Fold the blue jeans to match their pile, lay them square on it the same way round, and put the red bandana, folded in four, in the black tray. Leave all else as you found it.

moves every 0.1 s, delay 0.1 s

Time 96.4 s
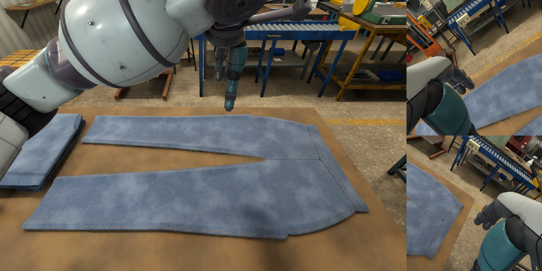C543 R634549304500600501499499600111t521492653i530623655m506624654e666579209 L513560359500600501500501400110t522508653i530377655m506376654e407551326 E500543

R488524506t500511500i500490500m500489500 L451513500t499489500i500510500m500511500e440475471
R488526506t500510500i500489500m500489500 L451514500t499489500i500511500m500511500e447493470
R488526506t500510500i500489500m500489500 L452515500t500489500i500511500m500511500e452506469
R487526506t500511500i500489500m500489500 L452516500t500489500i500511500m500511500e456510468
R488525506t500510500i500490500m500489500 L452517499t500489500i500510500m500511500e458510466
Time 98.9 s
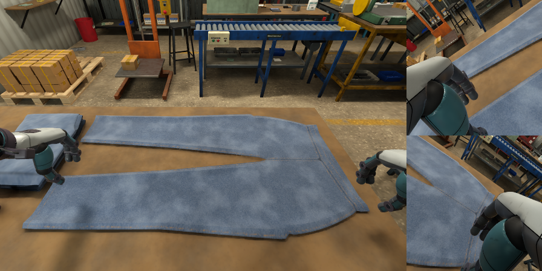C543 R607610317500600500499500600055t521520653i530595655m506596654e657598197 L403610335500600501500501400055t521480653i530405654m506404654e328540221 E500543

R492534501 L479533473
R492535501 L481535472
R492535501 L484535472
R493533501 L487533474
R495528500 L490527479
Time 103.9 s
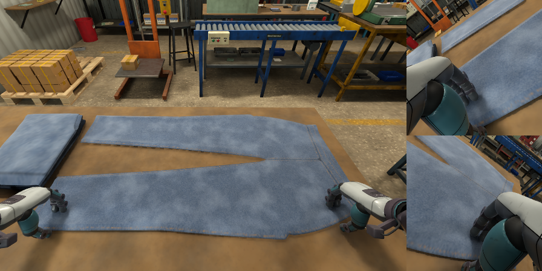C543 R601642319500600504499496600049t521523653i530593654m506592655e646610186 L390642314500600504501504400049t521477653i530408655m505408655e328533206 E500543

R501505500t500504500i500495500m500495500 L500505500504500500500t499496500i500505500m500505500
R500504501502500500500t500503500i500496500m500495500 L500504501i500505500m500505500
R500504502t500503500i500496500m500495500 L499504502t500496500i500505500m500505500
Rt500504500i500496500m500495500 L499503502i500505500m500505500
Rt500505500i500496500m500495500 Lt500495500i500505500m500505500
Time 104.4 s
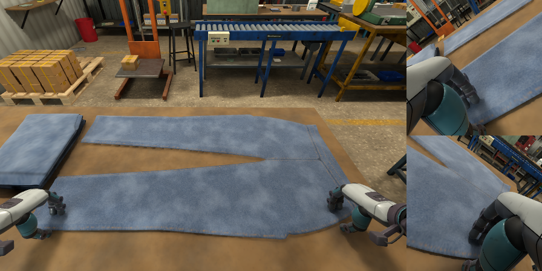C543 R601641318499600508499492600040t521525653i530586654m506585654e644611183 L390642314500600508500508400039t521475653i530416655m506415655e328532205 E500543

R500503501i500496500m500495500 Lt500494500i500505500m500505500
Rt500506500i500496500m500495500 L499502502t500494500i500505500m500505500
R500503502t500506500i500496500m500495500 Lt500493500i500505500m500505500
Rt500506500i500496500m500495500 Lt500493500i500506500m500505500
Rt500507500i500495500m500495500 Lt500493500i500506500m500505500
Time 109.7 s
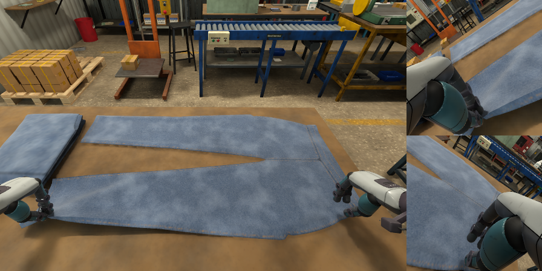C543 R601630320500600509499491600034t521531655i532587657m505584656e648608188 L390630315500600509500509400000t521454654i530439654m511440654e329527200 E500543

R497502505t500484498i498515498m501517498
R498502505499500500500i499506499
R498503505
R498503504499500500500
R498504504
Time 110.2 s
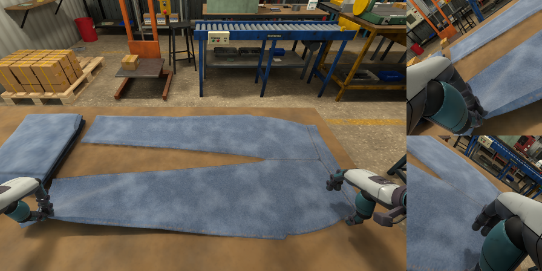C543 R600631322500600508499492600080t521508653i530608655m506608654e649608192 L390630315500600509500509400000t521454654i530439654m511440654e329527200 E500543

R498503504
R498503504499501500500
R498503503
R498504502
R499503502
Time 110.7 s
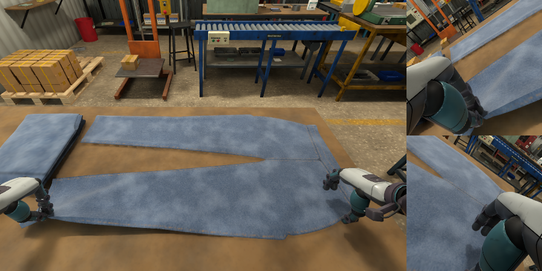C543 R599633324500600506500494600080t521508653i530608655m506608654e650609195 L390630315500600509500509400000t521454654i530439654m511440654e329527200 E500543

R499503501499500500500
R500504501
R500505500
R500505500
R500504499
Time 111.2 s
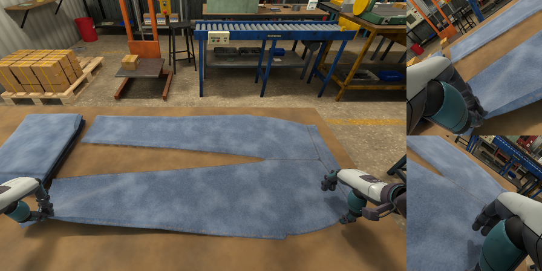C543 R599635325500600505500495600080t521508653i530608655m506608654e650609196 L390630315500600509500509400000t521454654i530440654m511440654e329527200 E500543

R500504500
R500505500
R500505500
R500505500
R500505500
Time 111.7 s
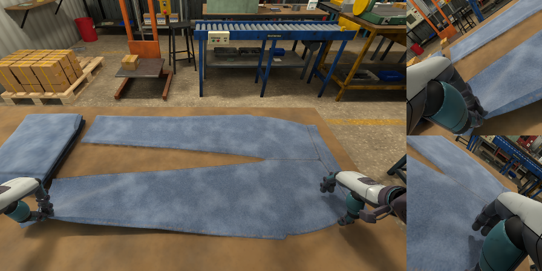C543 R599637325500600505500495600080t521508653i530608655m506608654e649610195 L390630315500600509500509400000t521454654i530440654m511440654e329527200 E500543

R500505500
R499505500
R499503500
R500502500
hold
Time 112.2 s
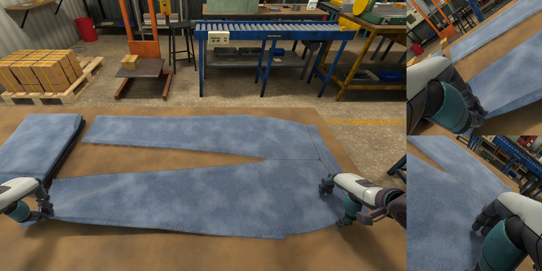C543 R599640325500600505500495600080t521508653i530608655m506608654e648611194 L390630315500600509500509400000t521454654i530440654m511440654e329527200 E500543

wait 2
R500501500
R500502500
R500503500
R499503500
R499504500
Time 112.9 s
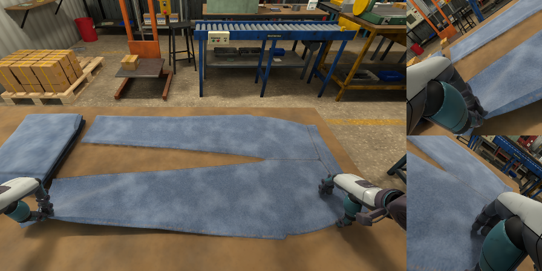C543 R599641325500600505500495600080t521508653i530608655m506608654e648611194 L390630315500600509500509400000t521454654i530440654m511440654e329527200 E500543

R500504500
R501504500
R500504500
R500504500
hold
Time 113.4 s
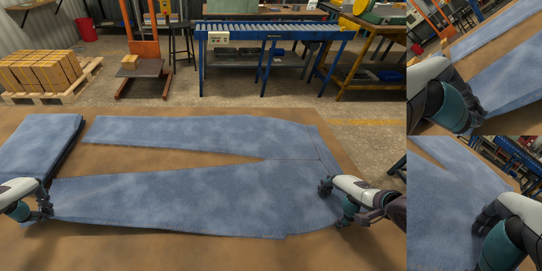C543 R599642325500600505500495600080t521508653i530608655m506608654e648611194 L390630315500600509500509400000t521454654i530440654m511440654e329527200 E500543

R501503500t501500501
hold
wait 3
Rt500501500i500499500m500497500
Rt500503500i500497500m500495500
hold
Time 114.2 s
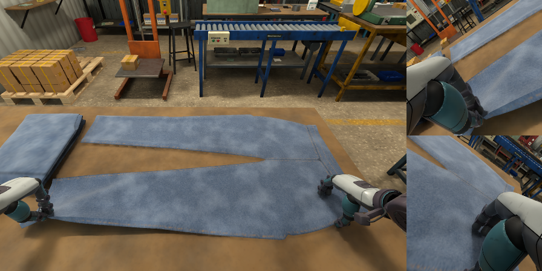C543 R599642325500600504500496600079t521508654i530608655m506607654e648611194 L390630315500600509500509400000t521454654i530440654m511440654e329527200 E500543

Ri500497500m500495500
Rt500504500i500496500m500495500
Rm500495500
Ri500496500m500495500
Rt500504500i500496500m500495500
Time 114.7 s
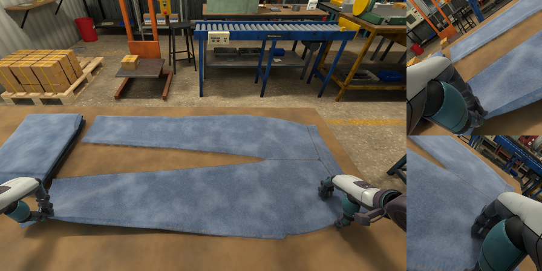C543 R599642325500600504500496600072t521508653i530603655m506600654e648611194 L390630315500600509500509400000t521454654i530440654m511440654e329527200 E500543

Rt500505500i500496500m500495500
Ri500495500m500495500
Ri500495500m500495500
Rt500505500i500495500m500495500
Rt500506500i500494500m500495500
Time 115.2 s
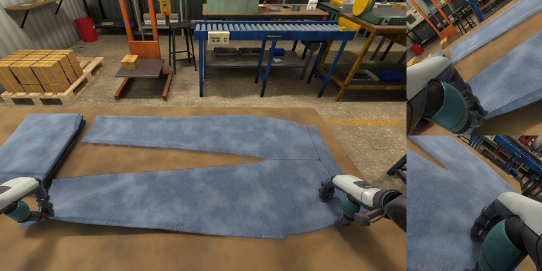C543 R599642325500600504500496600065t521509653i530596655m506593655e648611194 L390630315500600509500509400000t521454654i530440654m511440654e329527200 E500543

Ri500494500m500495500
Rt500506500i500493500m500495500
Rt500506500i500493500m500495500
Rt500507500i500492499m500495500
Rt500507500i500492499m500495500
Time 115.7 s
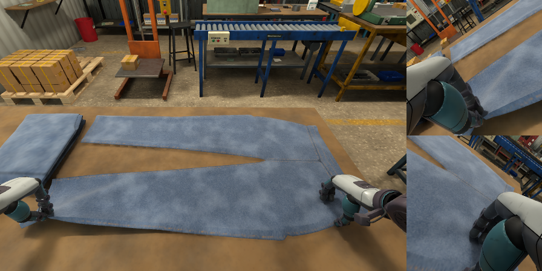C543 R599642325500600504500496600056t521511653i530590655m506586655e648611194 L390630315500600509500509400000t521454654i530440654m511440654e329527200 E500543

Rt500508500i500492499m500494500
Rm500494500
Rt501508500i500494500m500494500
Rt501508500i500494500m500494500
Rt501508500i500493500m499494500
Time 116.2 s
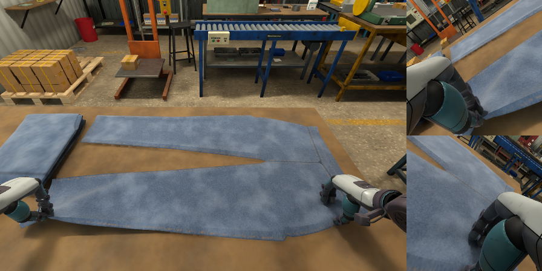C543 R599642325500600505500495600045t521516653i530583655m506579655e648611194 L390630315500600509500509400000t521454654i530440654m511440654e329527200 E500543

Rt500508500i500492499m499494499
Rt500508500i500492499m500493499
Rt500508500i500491499m500494499
Rt500509500m500495500
Rt500509500i500492499m500495500
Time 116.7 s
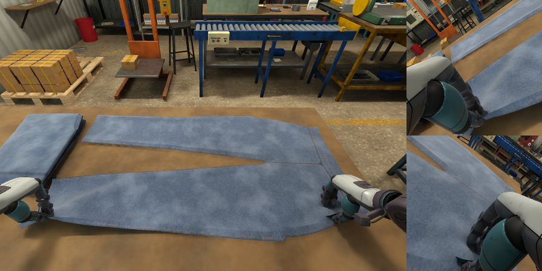C543 R599642325500600505500495600031t521522654i530576656m506570654e648611194 L390630315500600509500509400000t521454654i530440654m511440654e329527200 E500543

Rt500510499i500497499m500495500
Rt500511499m500495500
Rt500511499m500495500
Rm500495500
Rt500508500
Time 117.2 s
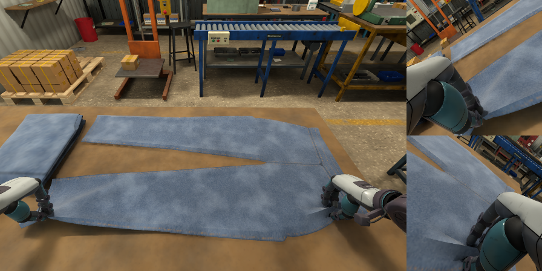C543 R599642325500600505500495600017t521532653i530573655m506564655e648611194 L390630315500600509500509400000t521454654i530440654m511440654e329527200 E500543

Rt500507500m500500499
Rt500507500
Rt500508500
Rt500509499
Rt500510499
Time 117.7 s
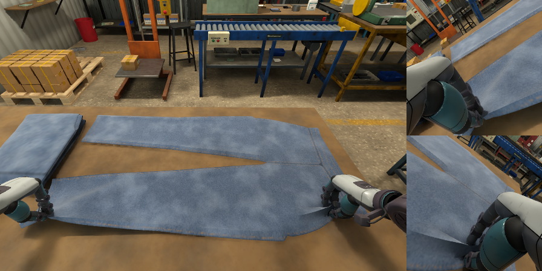C543 R599642325500600505500495600011t521537654i530574655m506564654e648611194 L390630315500600509500509400000t521454654i530440654m511440654e329527200 E500543

Rt500510499
R501503500
Rt500509499
Rt500509499
Rt500509499
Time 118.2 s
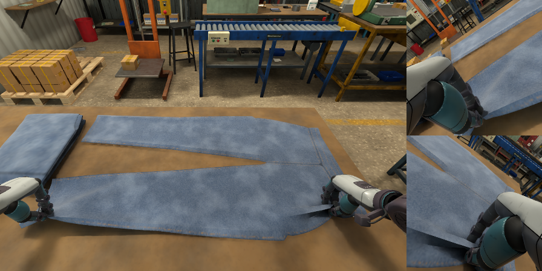C543 R599642325500600505500495600005t522544655i530574655m505564654e648611194 L390630315500600509500509400000t521454654i530440654m511440654e329527200 E500543

Rt501515495i499491497m501496498
R501504501t502528489i499481494m501490496
Rt504539481i499473489m501486493
Rm501486493
Rt503536482
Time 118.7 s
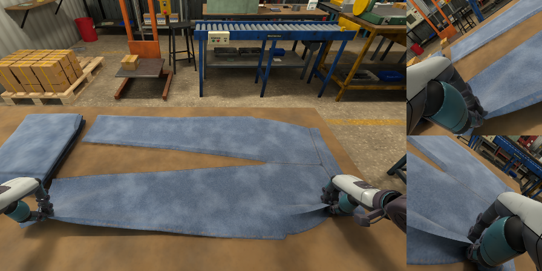C543 R599642325500600505500495600000t524551653i536568654m505563654e648611194 L390630315500600509500509400000t521454654i530440654m511440654e329527200 E500543

R500503499i491482491m502488494
Ri489483492
R500504500i490482491
Ri495479490
Ri498477490
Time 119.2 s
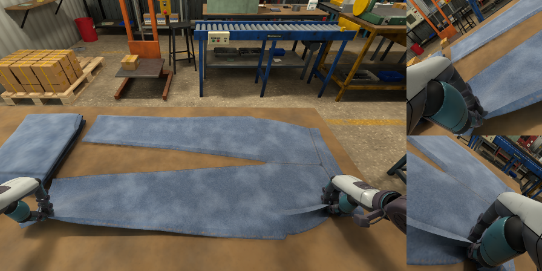C543 R598642325500600505500495600000t523552653i529570654m505562654e648612194 L390630315500600509500509400000t521454654i530440654m511440654e330527200 E500543

hold
hold
hold
hold
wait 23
R502497500499500500500 L500494503499500500500
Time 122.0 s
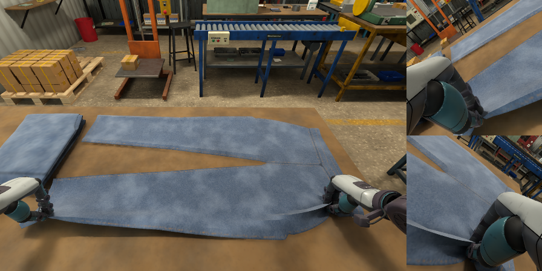C543 R598642325500600506500494600000t523552653i526571654m505561654e647612194 L390630315500600509500509400000t521454654i530440654m511440654e329527200 E500543

R502490501 L500488505498500500500
R502481503498500499500 L500481508497500500500
R502475505497500499500 L499478510496500500500
R502471507497500500500 L499475513496500500500
R502471509497500500500 L499474515496500500500
